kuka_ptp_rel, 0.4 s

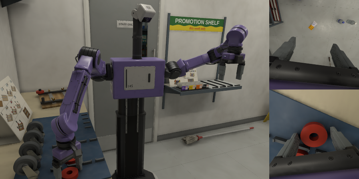R joints 120 9 -16 77 27 -52 128, 563 -400 25, 0 0 -100, 65 -76 0, 83. L joints 152 68 55 97 58 142 151, 437 392 357, 0 0 -100, 0 100 0, 94. Torso joints 778. Base. Camera 1227 -306 550, -93 23 -27, 24 97 2

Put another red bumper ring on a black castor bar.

R: PTP_REL {A1 -0.15, A2 0.01, A3 0.01, A4 -0.16, A5 0.03, A6 -0.06, A7 0.06}
R: GRIP(43.0)
